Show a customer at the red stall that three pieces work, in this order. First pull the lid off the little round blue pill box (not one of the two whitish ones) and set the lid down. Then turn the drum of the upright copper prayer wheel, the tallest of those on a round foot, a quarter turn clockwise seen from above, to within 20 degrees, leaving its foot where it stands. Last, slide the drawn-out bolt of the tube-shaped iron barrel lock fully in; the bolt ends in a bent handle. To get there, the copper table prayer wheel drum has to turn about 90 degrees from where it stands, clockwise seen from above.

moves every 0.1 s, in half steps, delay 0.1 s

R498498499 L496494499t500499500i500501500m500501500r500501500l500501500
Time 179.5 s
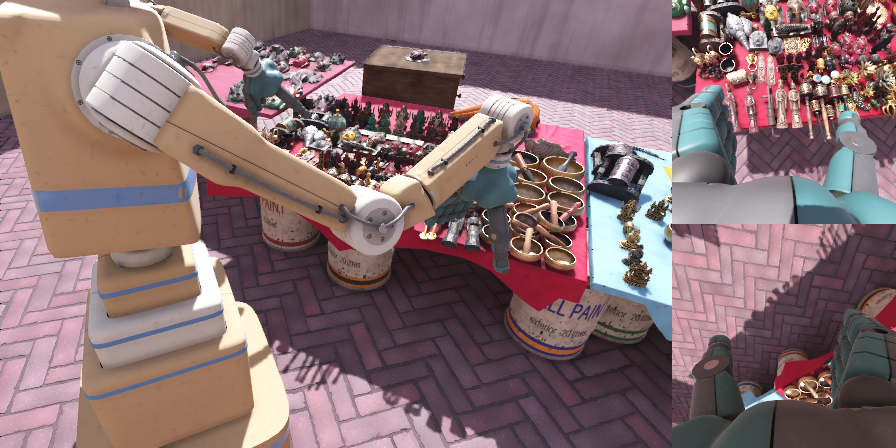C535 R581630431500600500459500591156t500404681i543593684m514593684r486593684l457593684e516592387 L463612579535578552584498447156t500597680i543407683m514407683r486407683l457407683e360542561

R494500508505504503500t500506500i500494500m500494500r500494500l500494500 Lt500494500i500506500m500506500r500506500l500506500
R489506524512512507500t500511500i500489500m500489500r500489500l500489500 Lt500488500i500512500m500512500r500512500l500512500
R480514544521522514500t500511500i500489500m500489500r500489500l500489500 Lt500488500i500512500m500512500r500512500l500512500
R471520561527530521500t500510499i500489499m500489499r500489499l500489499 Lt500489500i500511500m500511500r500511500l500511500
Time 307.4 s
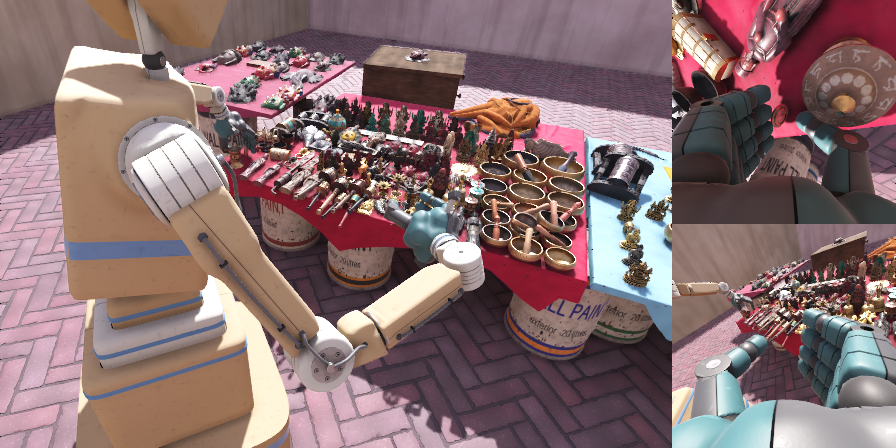C535 R552636465475514596592534520049t500461680i543536683m514536683r486536683l457536683e499642360 L410685655529591530422541453037t500533680i543470683m514470683r486470683l457470683e369596560

L489498491t500508501
hold
hold
Lt500507501
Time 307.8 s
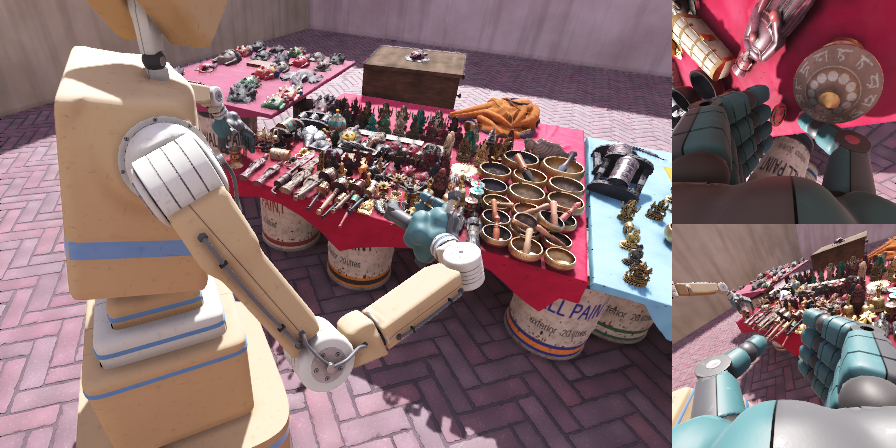C535 R552636465475514596592534520049t500461680i543536683m514536683r486536683l457536683e499642360 L409685654529591530421541453039t500536680i543470683m514470683r486470683l457470683e367595560

Lt500507502
hold
hold
hold
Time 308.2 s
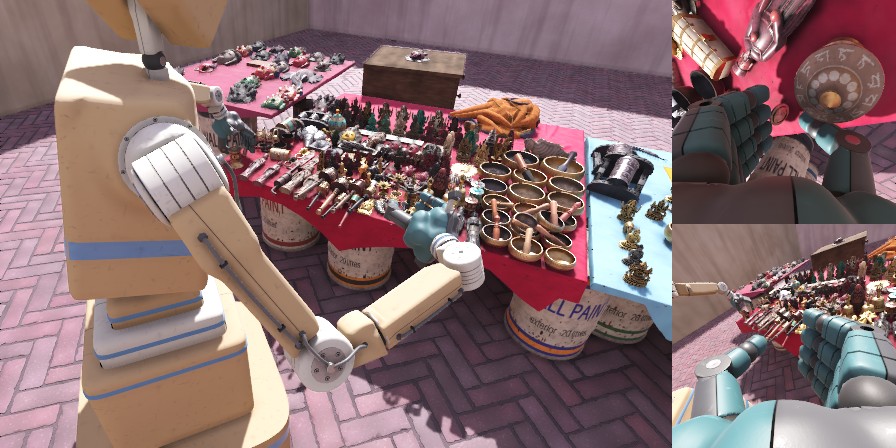C535 R552636465475513596592534520049t500461680i543536683m514536683r486536683l457536683e499642360 L409684654529591530421541453040t500536680i543470683m514470683r486470683l457470683e367595560

hold
L492500494
L489500491
L486502490
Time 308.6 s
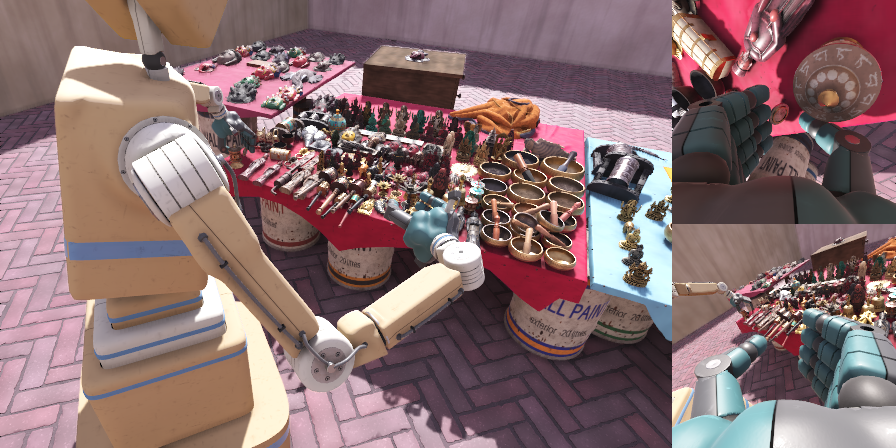C535 R552636465475513596592534520049t500461680i543536683m514536683r486536683l457536683e499642360 L408684654529591530422540453041t500537680i543470683m514470683r486470683l457470683e366594560

L486502488
L484502488t500505501
L482502489
L484502488t500504501
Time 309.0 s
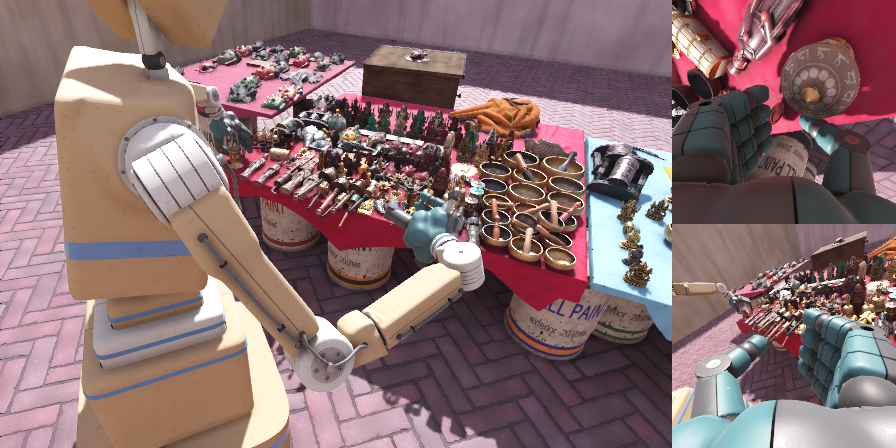C535 R552636465475513596592534520049t500461680i543536683m514536683r486536683l457536683e499642360 L406684653529591530422541453041t500537681i543470683m514470683r486470683l457470683e364593559

L486502490
L491502492
hold
hold
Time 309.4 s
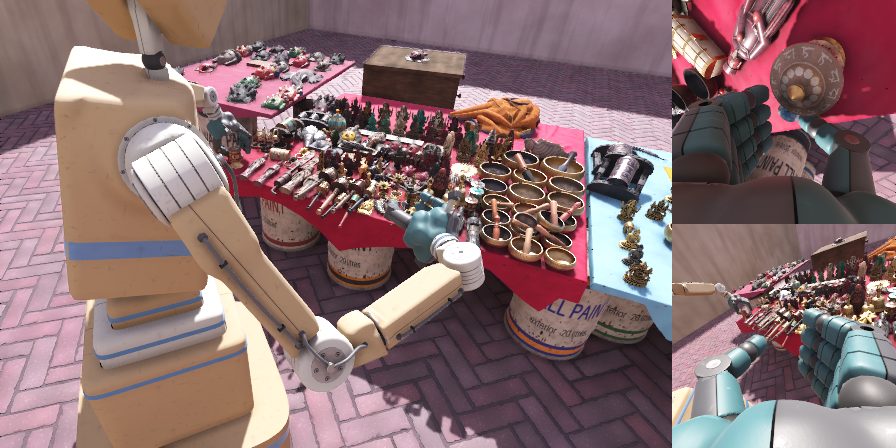C535 R552636465475513596592534520049t500461680i543536683m514536683r486536683l457536683e499642360 L405684652529591530422541453040t500536680i543470683m514470683r486470683l457470683e362592558

L499480496497496503500t500510501i500496500m500496500r500496500l500496500
L504458499492492507500t500517500i500490500m500490500r500490500l500490500
L511432501488488510500t500518499i500485500m500485500r500485500l500485500
L513420500485482511500t500511499i500486500m500486500r500486500l500486500
L511416495480468510500t500504499
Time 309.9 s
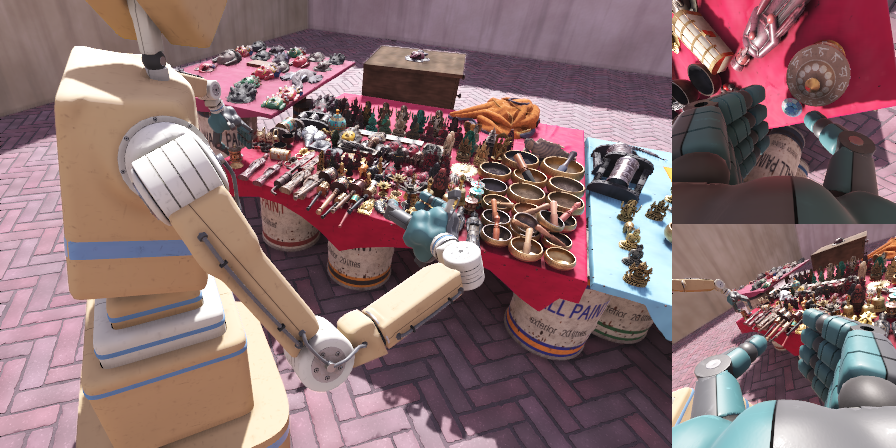C535 R552636465475514596592534520049t500461680i543536683m514536683r486536683l457536683e499642360 L406675652522594525423533445064t500549681i543459683m514459683r486459683l457459683e365584562

L507422489478458511500
L505432484480452508500
L504446480481448506500t500499500
L503466474484446503500
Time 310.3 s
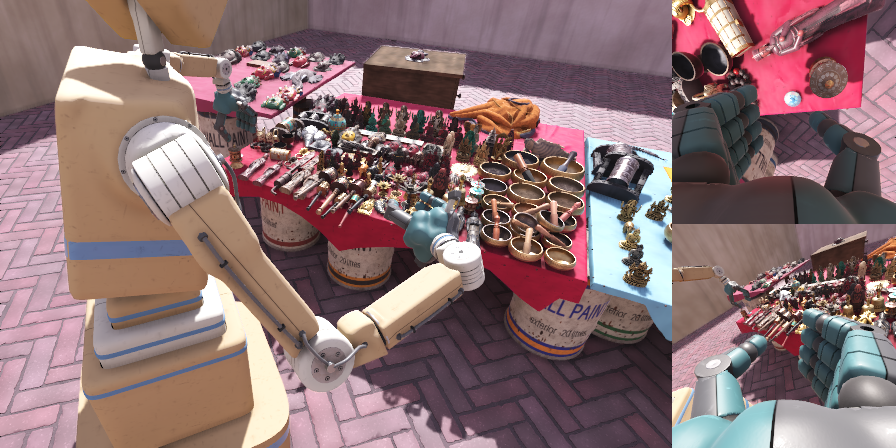C535 R552636465475514596592534520049t500461680i543536683m514536683r486536683l457536683e499642360 L407661650509598515444518419072t500551680i543453683m514453683r486453683l457453683e370577565

L500480473490446501500
L498490471494446500500
L499494471493444498500
L499496469493444498500
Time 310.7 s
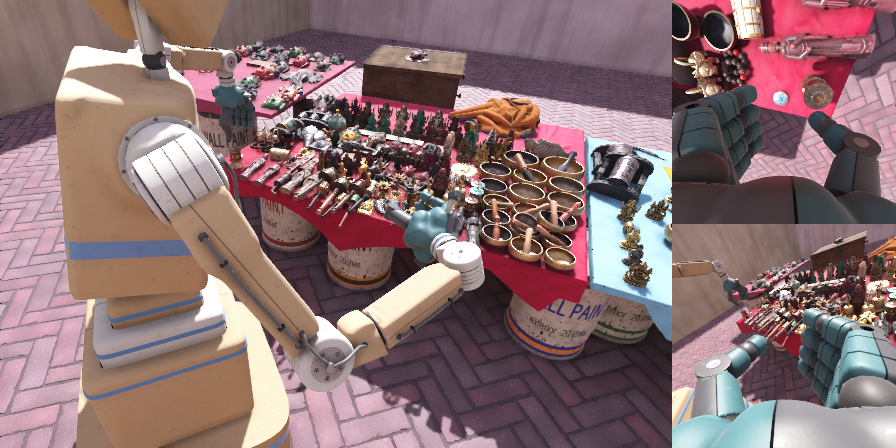C535 R552636465475513596592534520049t500461680i543536683m514536683r486536683l457536683e499642360 L408658645503599510481511402072t500551680i543453683m514453683r486453683l457453683e369574564

L499496471494444500500
L497496470494444500500
L498496471495446497500
L497496470495444497500
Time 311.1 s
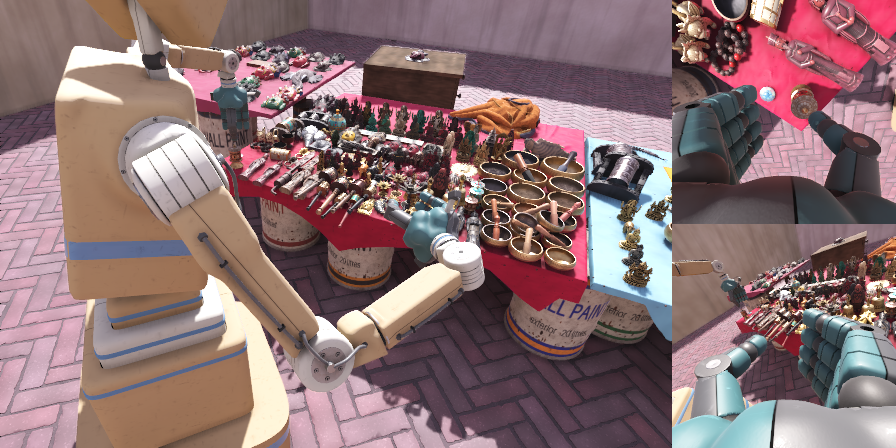C535 R552636465475514596592534520049t500461680i543536683m514536683r486536683l457536683e499642360 L408658639500600506523506403072t500551680i543453683m514453683r486453683l457453683e367571564

L499494469494444500500
L499496471494446500500
L498496473495448497500
L497494476496456499500
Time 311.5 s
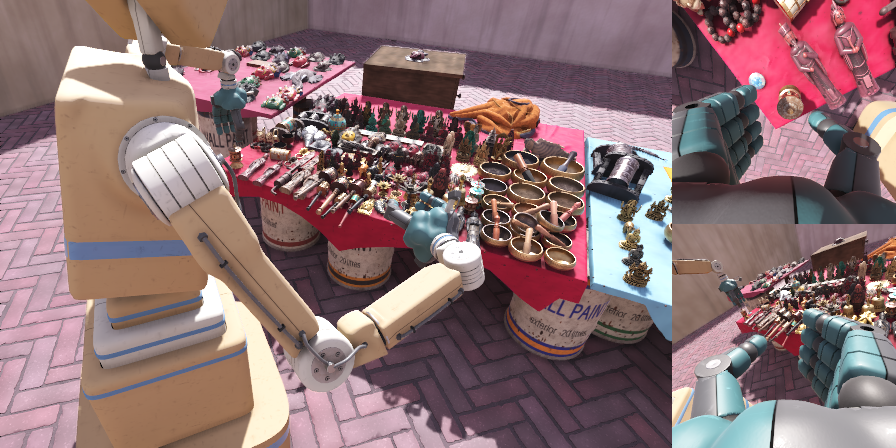C535 R552636465475514596592534520049t500461680i543536683m514536683r486536683l457536683e499642360 L408659634500600502560502420072t500551680i543453683m514453683r486453683l457453683e367567564

L496494480496470499500
L498494488498486499500
hold
L497494497500500500500
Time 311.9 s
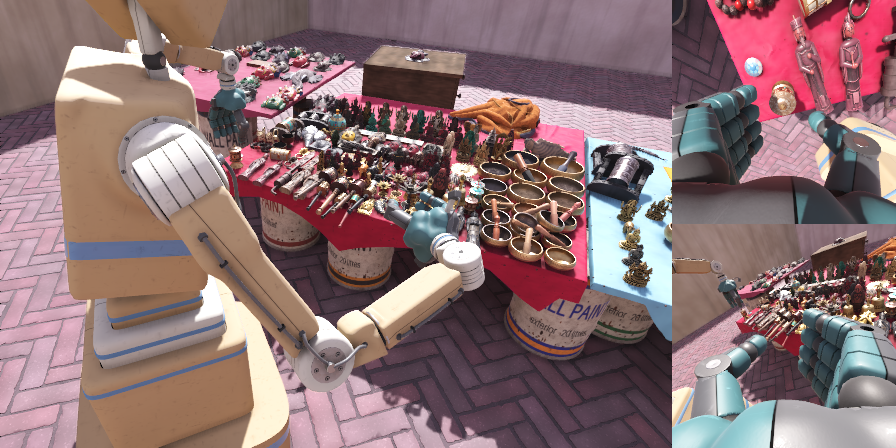C535 R552636465475514596592534520049t500461680i543536683m514536683r486536683l457536683e499642360 L408659631500600500574500433072t500551680i543453683m514453683r486453683l457453683e366566564

hold
hold
hold
hold
L498494492
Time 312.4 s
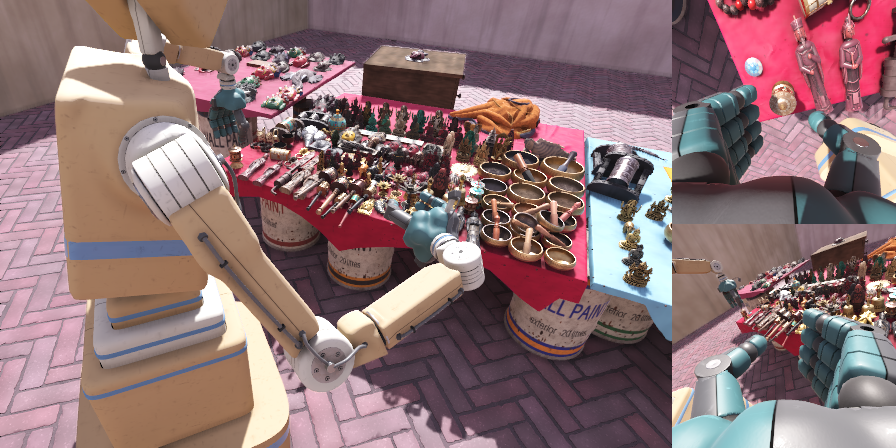C535 R552636465475514596592534520049t500461680i543536683m514536683r486536683l457536683e499642360 L408659631500600500574500433072t500551680i543453683m514453683r486453683l457453683e366567564

L496494493
hold
hold
hold
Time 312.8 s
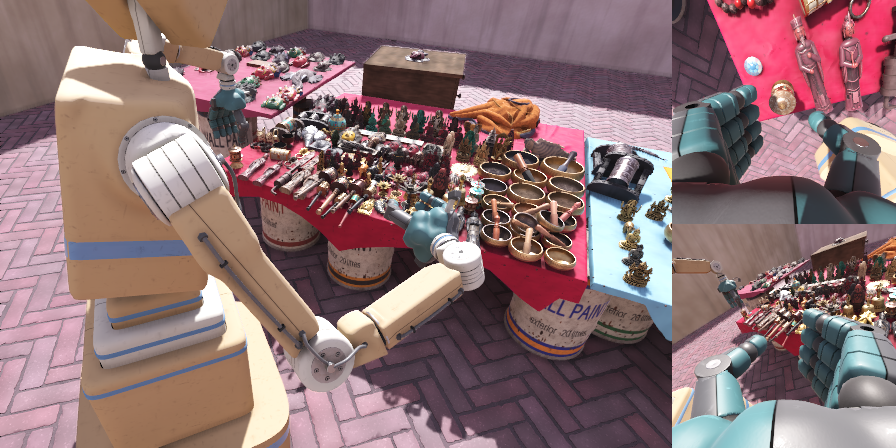C535 R552636465475514596592534520049t500461680i543536683m514536683r486536683l457536683e499642360 L408659631500600500574500433072t500551680i543453683m514453683r486453683l457453683e366566564

L499510496t500495500i500505500m500505500r500505500l500505500
L497526497
L497538497t500495500i500505500m500505500r500505500l500505500
L495540497t500499500i500501500m500501500r500501500l500501500
L497536497t500496500i500501500m500501500r500501500l500501500
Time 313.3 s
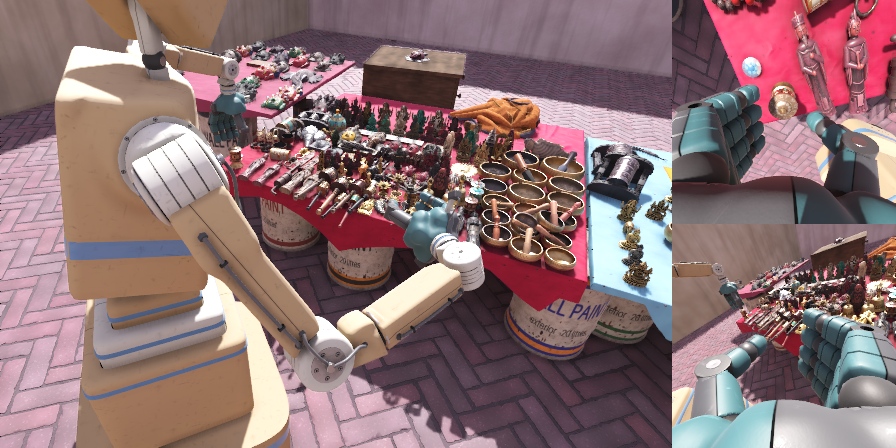C535 R552636465475514596592534520049t500461680i543536683m514536683r486536683l457536683e499642360 L408666631500600499574500433064t500547680i543457683m514457683r486457683l457457683e366576563

L499530496t500498500i500501500m500501500r500501500l500501500
L499522498t500497500
L497522497t500494499i500503500m500503500r500503500l500503500
L499520496t500498500i500501500m500501500r500501500l500501500
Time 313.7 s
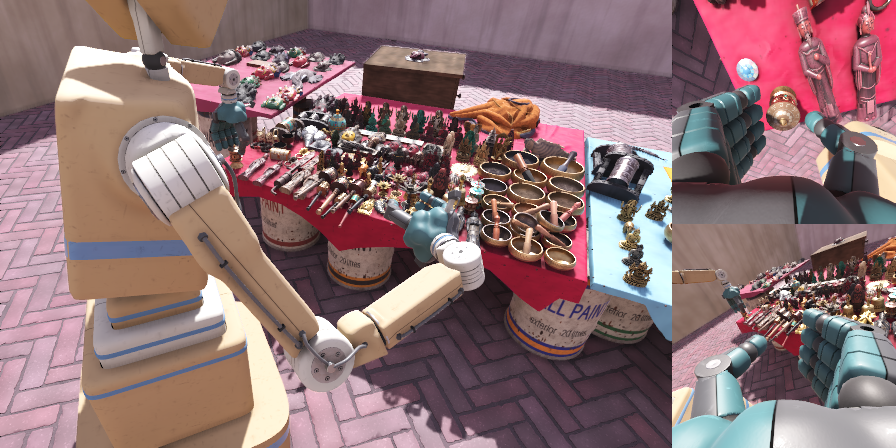C535 R552636465475514596592534520049t500461680i543536683m514536683r486536683l457536683e499642360 L408673631500600499574500433061t500545680i543458683m514458683r486458683l457458683e367583563

L499516496t500499500
L497508497t500501500
hold
hold
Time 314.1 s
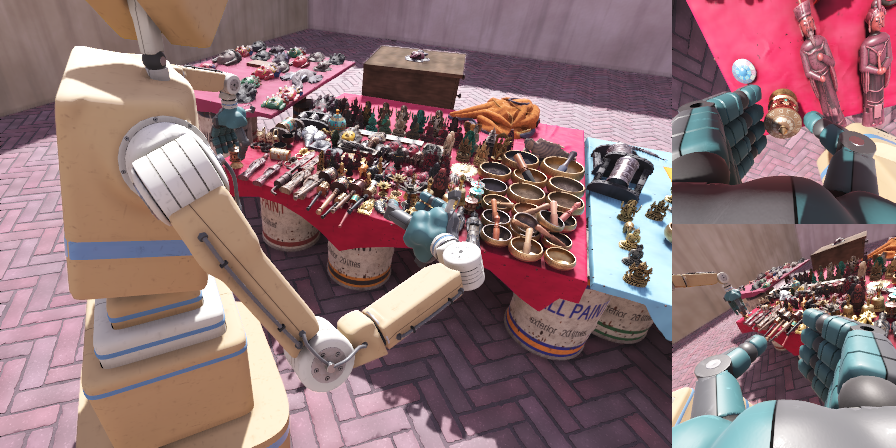C535 R552636465475514596592534520049t500461680i543536683m514536683r486536683l457536683e499642360 L408677631500600500574500433058t500543680i543459684m514459684r486459684l457459684e367586562

hold
hold
L499494498
L500494500
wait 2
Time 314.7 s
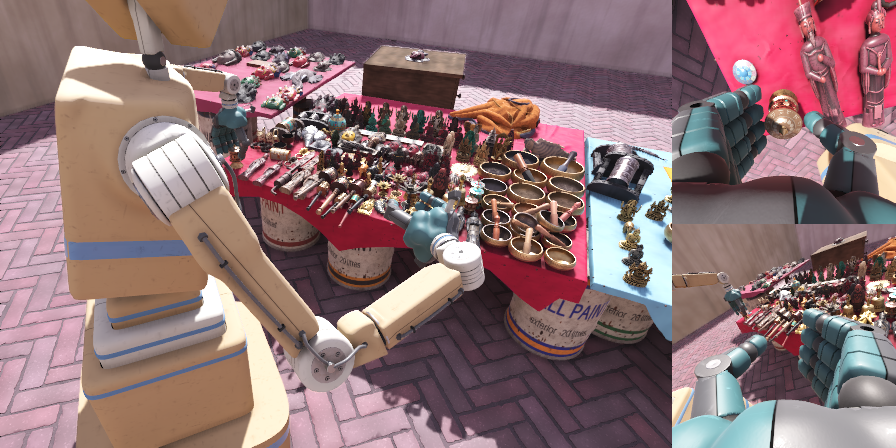C535 R552636465475514596592534520049t500461680i543536683m514536683r486536683l457536683e499642360 L408676631500600500574500433059t500544680i543459684m514459684r486459684l457459684e368586562

hold
Lt500495500i500505500m500505500r500505500l500505500
hold
Li500505500m500505500r500505500l500505500
Lt500495500i500505500m500505500r500505500l500505500
Lt500495500i500505500m500505500r500505500l500505500
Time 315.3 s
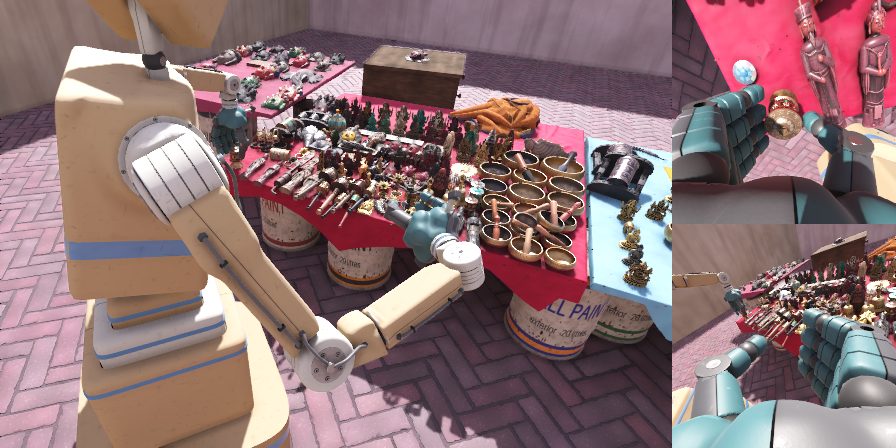C535 R552636465475514596592534520049t500461680i543536683m514536683r486536683l457536683e499642360 L408676631500600500574500433050t500540680i543464684m514464684r486464684l457464684e368586562

Li500505500m500505500r500505500l500505500
Lt500501500i500505500m500499500r500505500l500505500
Lt500501500i500505500m500499500r500501500l500505500
Li500506500l500506500
Lr500499500
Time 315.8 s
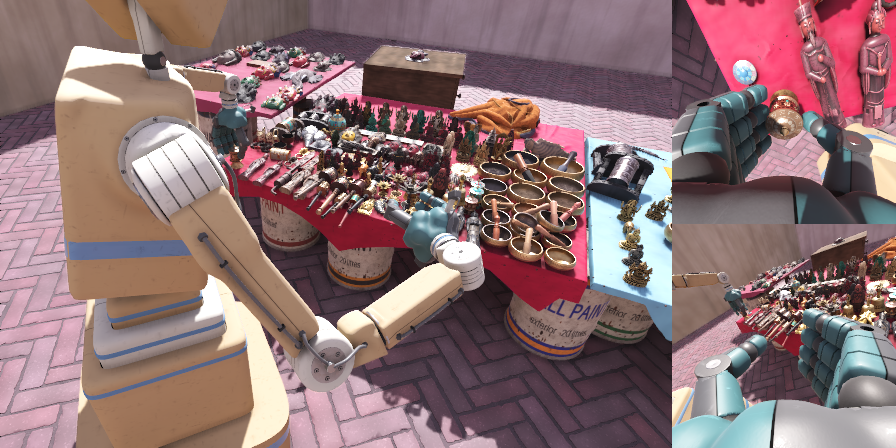C535 R552636465475514596592534520049t500461680i543536683m514536683r486536683l457536683e499642360 L408676631500600500574500433046t500540680i543468684m514468684r486468684l457468684e368586562

hold
Li500506500l500506500
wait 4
Li500502500l500502500
Lt500493499i500504499m500504499r500504499l500504499
Lt500485497i500507498m500507498r500507498l500507498
Lt500479494i500510497m500510497r500510497l500510497
hold
Lm500510498r500510498
Lt500481495i500509498l500509498
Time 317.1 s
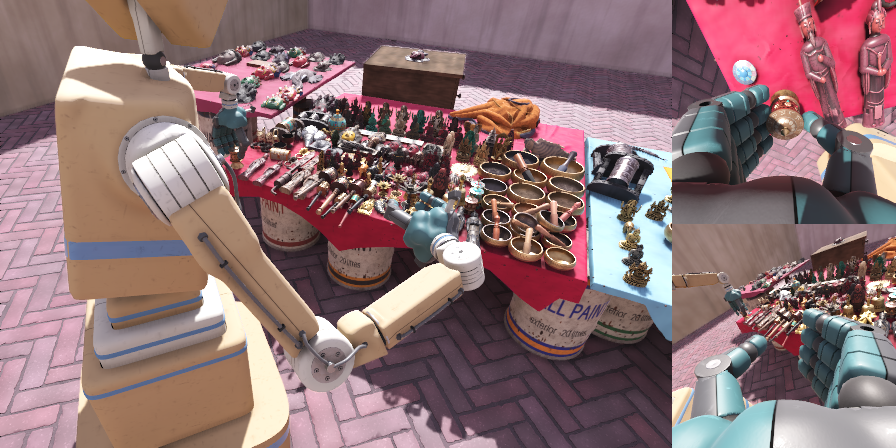C535 R552636465475514596592534520049t500461680i543536683m514536683r486536683l457536683e499642360 L408677631500600500574500433043t500538680i543470683m514470683r486470683l457470683e368586562

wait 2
L496498499
L494500500
L496502499500502500500
L498504499500508500500
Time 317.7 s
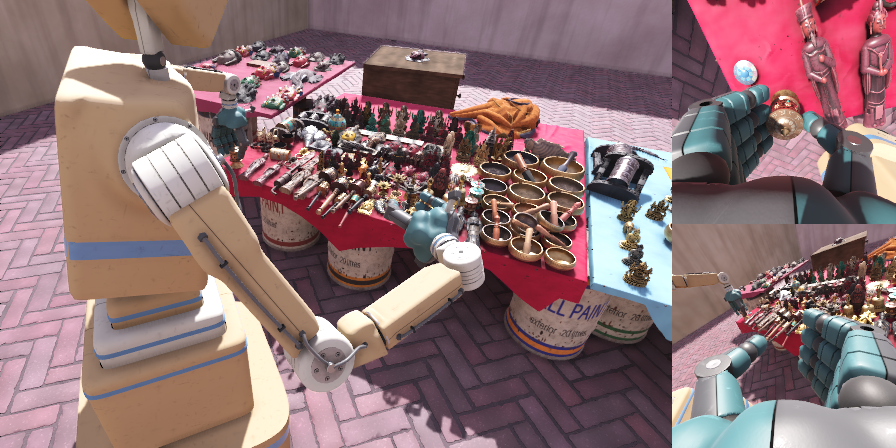C535 R552636465475513596592534520049t500461680i543536683m514536683r486536683l457536683e499642360 L408677632500600500574500433042t500538680i543470684m514470684r486470684l457470684e368587562

L498504499500520500500
L497504497499532498500
L497504497499540498500
L497504497499542498500
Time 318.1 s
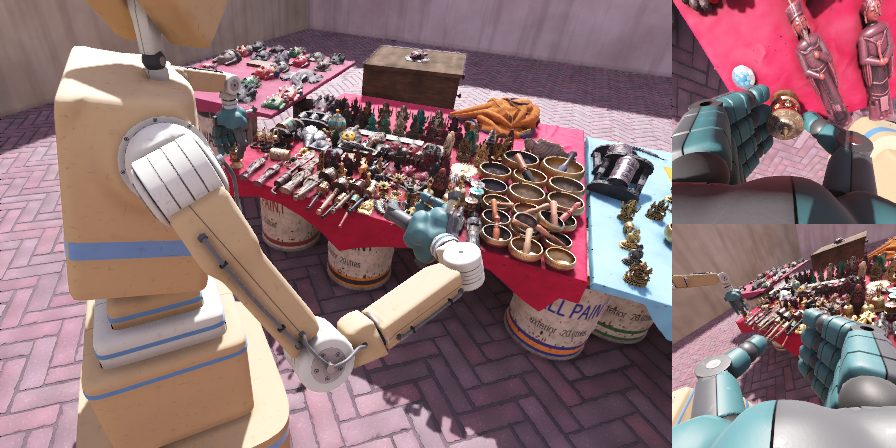C535 R552636465475513596592534520049t500461680i543536683m514536683r486536683l457536683e499642360 L408677632500600500561500421042t500539680i543470684m514470684r486470684l457470684e368587562

L497504497500544500500
L499504496500544500500
L499504496499544498500
L499504496498544499500
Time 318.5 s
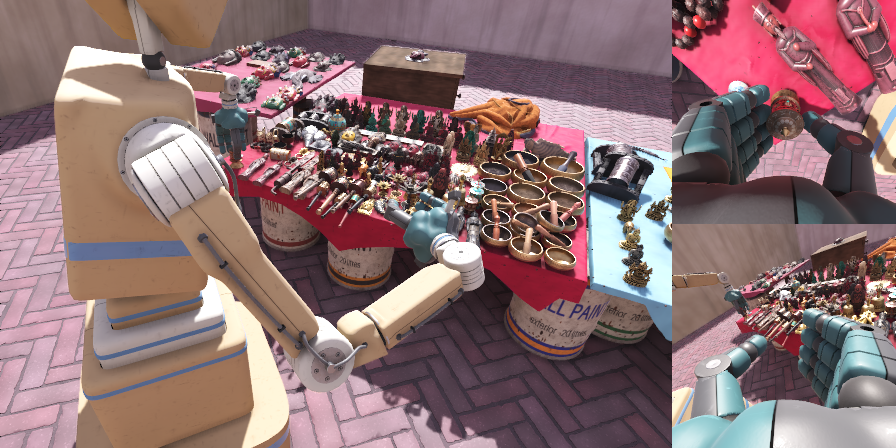C535 R552636465475514596592534520049t500461680i543536683m514536683r486536683l457536683e499642360 L408677632500600501532501405042t500539680i543470684m514470684r486470684l457470684e368587562

L499504496498544501500
L499504496500544500500
L499504496499544498500
L499504496499544498500
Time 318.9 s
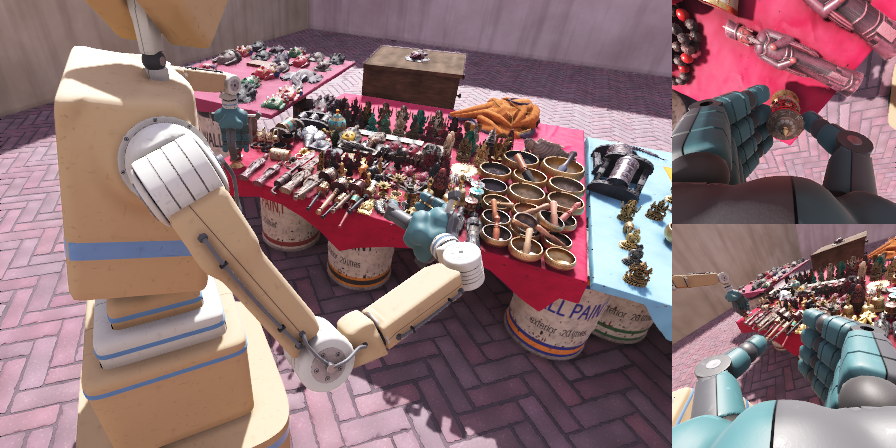C535 R552636465475513596592534520049t500461680i543536683m514536683r486536683l457536683e499642360 L408677632500600501500501400042t500539680i543470684m514470684r486470684l457470684e368587562

L499504496498542501500
L499504496498544501500
L499504496499544498500
L499504496499544498500
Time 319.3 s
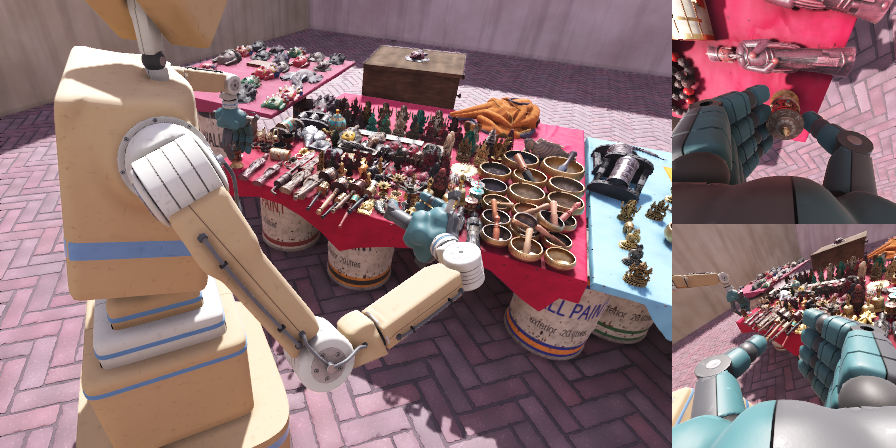C535 R552636465475514596592534520049t500461680i543536683m514536683r486536683l457536683e499642360 L408677632500600500468500405042t500539680i543470684m514470684r486470684l457470684e368587562

L501504496498544501500
L501504496498542501500
L501504496500536500500
L498504494500528500500
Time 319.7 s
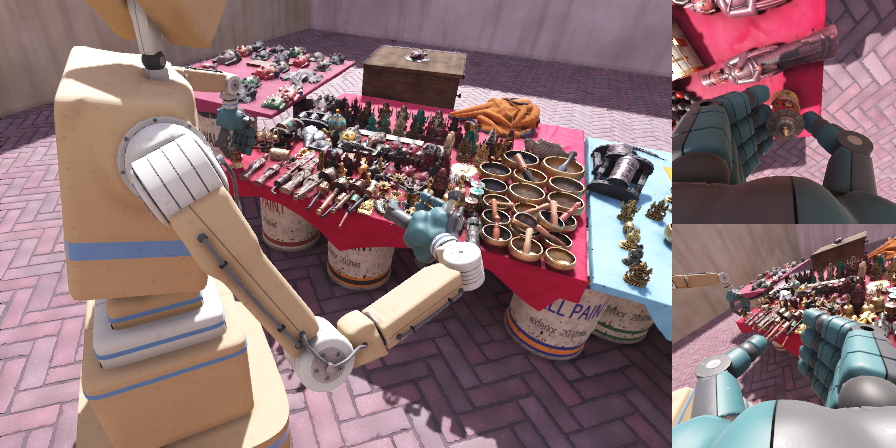C535 R552636465475514596592534520049t500461680i543536683m514536683r486536683l457536683e499642360 L408677632500600500440500420042t500539680i543470684m514470684r486470684l457470684e369587562

hold
L498504494498504501500
hold
hold
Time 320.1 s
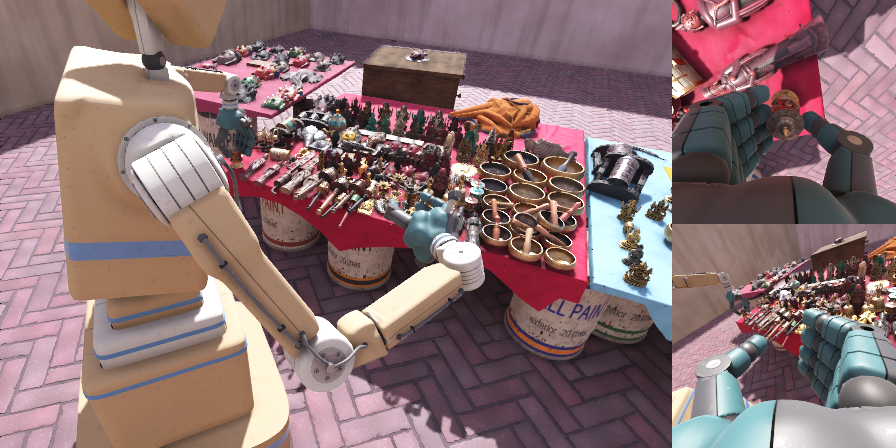C535 R552636465475514596592534520049t500461680i543536683m514536683r486536683l457536683e499642360 L408677632500600500433500426042t500539680i543470684m514470684r486470684l457470684e369587562

L498500494t500485497i500507498m500507498r500507498l500507498
L498496494t500495499i500502499m500502499r500502499l500502499
L499496496500500500500t500501500i500499500m500499500r500499500l500499500
Lt500501500i500499500m500499500r500499500l500499500
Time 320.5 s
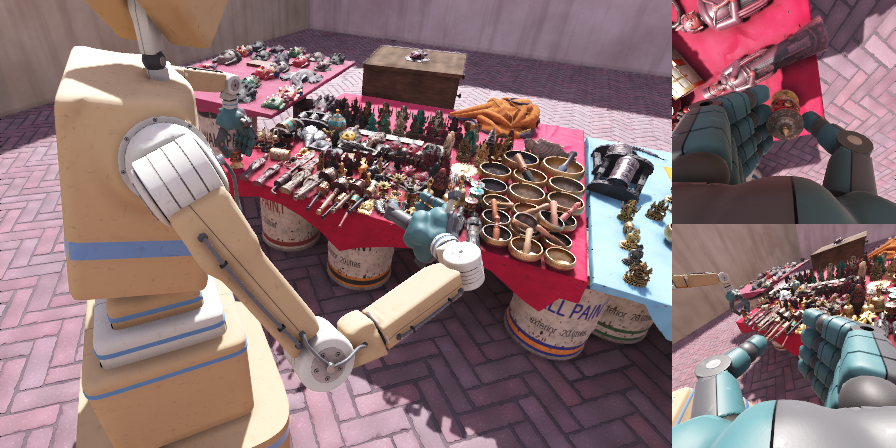C535 R552636465475514596592534520049t500461680i543536683m514536683r486536683l457536683e499642360 L408677632500600500433500426044t500539680i543469684m514469684r486469684l457469684e368587562

Lt500502500i500498500m500498500r500498500l500498500
Lt500502500i500497500m500497500r500497500l500498500
L497496497t500506500i500493500m500492500r500492500l500493500
Lt500511500i500488500m500487500r500488500l500488500
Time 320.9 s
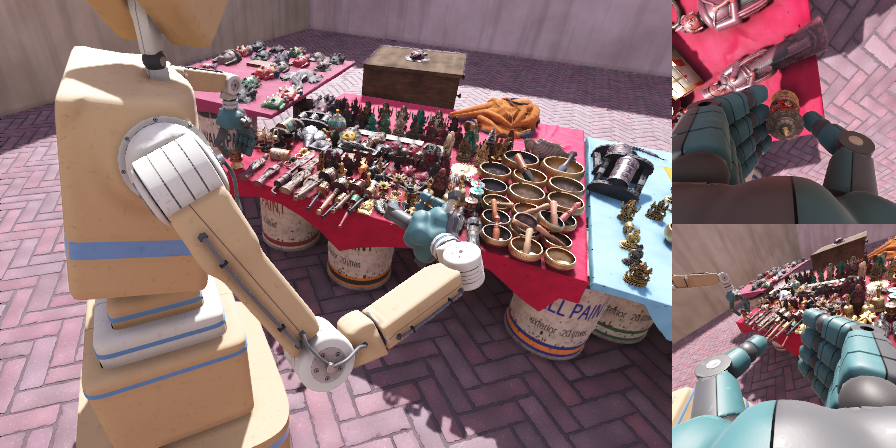C535 R552636465475514596592534520049t500461680i543536683m514536683r486536683l457536683e499642360 L408677632500600500433500426049t500542680i543467684m514467684r486467684l457467684e368587562

Lt500509501
Lt500505501m500493500
Lt500500501
Lt500498500m500499500
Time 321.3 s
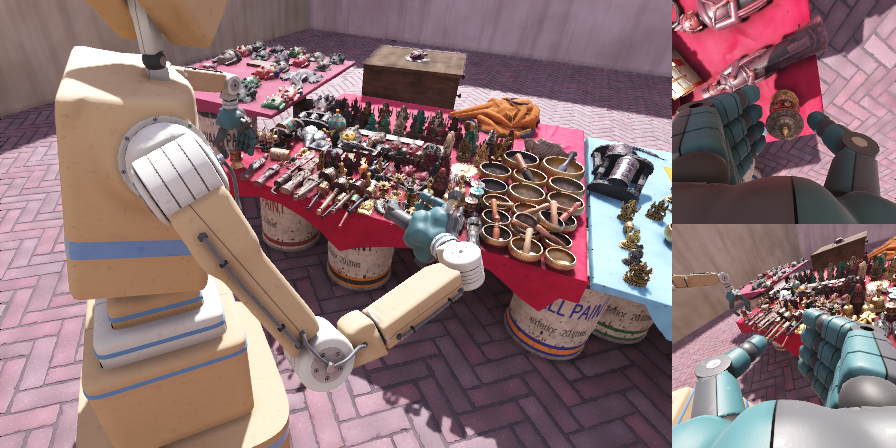C535 R552636465475514596592534520049t500461680i543536683m514536683r486536683l457536683e499642360 L408677632500600500433500426067t500549681i543456684m514456684r486456684l457456684e368587562

L499492496t500502500i500496500m500496500r500496500l500496500
L499474496t500508500i500491500m500491500r500491500l500491500
L497454497t500514500i500486500m500486500r500486500l500486500
L496438495t500518500i500482500m500482500r500482500l500482500
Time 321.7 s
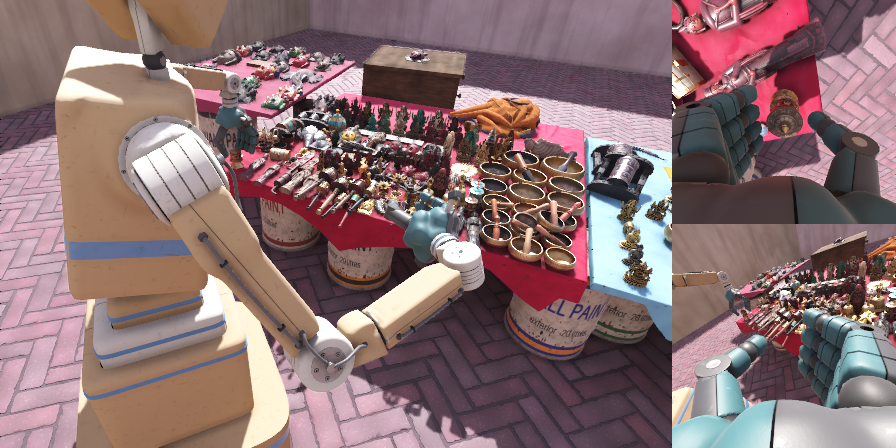C535 R552636465475513596592534520049t500461680i543536683m514536683r486536683l457536683e499642360 L408672632500600500433500426078t500553681i543449684m514449684r486449684l457449684e367582563

L503434491499498498500t500520500i500481500m500481500r500481500l500481500
L531450478501496496500t500521500i500481500m500481500r500481500l500481500
L560474463500494494500t500521500i500484500m500484500r500484500l500484500
L578494453500492492500t500516500i500487500m500487500r500487500l500487500
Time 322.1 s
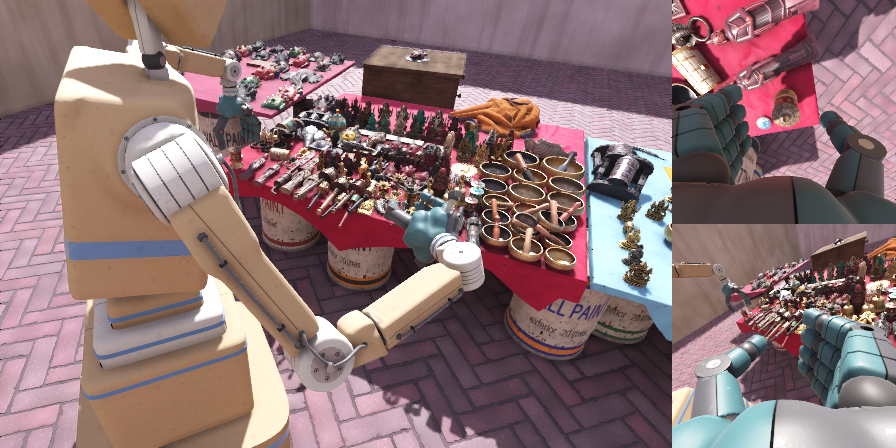C535 R552636465475513596592534520049t500461680i543536683m514536683r486536683l457536683e499642360 L415663628502600501435502424121t500574681i543427684m514427684r486427684l457427684e366571563

L583500451501492489500t500513499i500489499m500489499r500489499l500489499
L580504446500490487500t500508499
L576506441502488485500
L572506434501486483500i500498500m500498500r500498500l500498500
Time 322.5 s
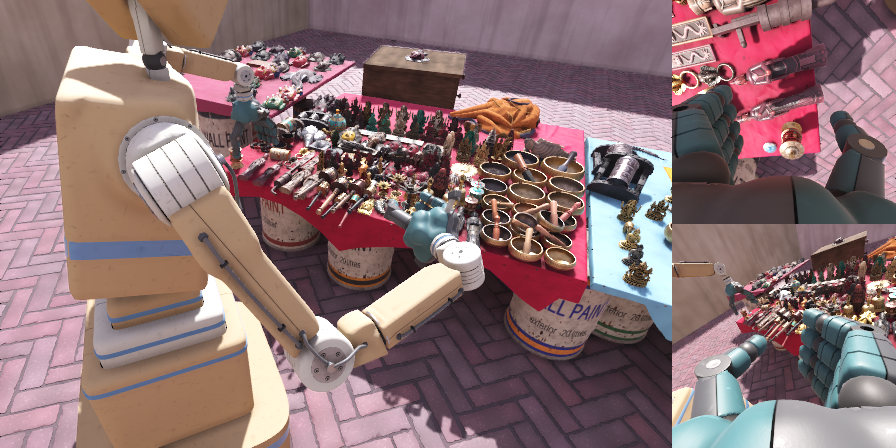C535 R552636465474514596592534520049t500461680i543536683m514536683r486536683l457536683e499642360 L433665617510599502441508419143t500586681i543417683m514417683r486417683l457417683e366572564

L566506430500484481500
L563506426502482479500
L561508425502482479500
L559508426502482479500
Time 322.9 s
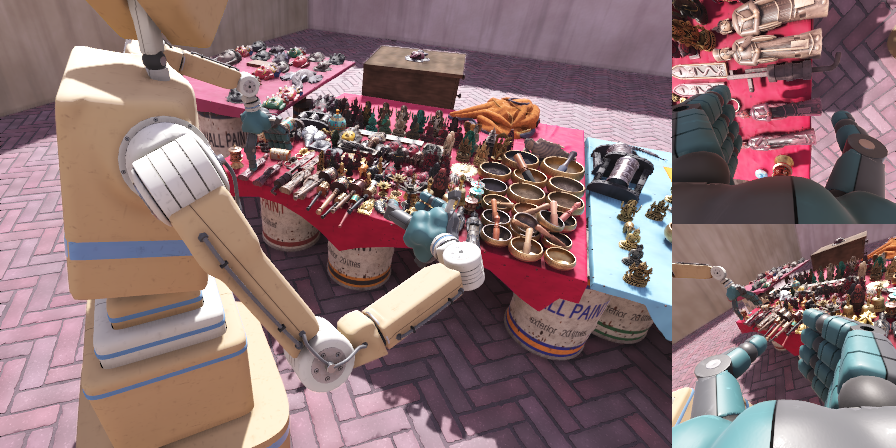C535 R552636465475513596592534520049t500461680i543536683m514536683r486536683l457536683e499642360 L448668602523597506454516413145t500587681i543416683m514416683r486416683l457416683e364569563

L554506431502482479500
L542504445501486483500
L528500462500492487500
L513498479500496494500
